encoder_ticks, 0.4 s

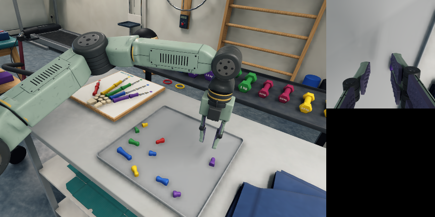R joints -8 109 90 81 71 93 -88, 701 -321 84, 0 1 -100, 25 -97 -1, 30. Torso joints 564. Base. Camera 212 -480 511, 68 47 -55, 59 -80 5
1957,3294,3077,2973,2854,3104,1044,30,564,0,0,2048

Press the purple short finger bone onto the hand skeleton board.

2000,3275,3104,2963,2868,3073,970,30,564,0,0,2048
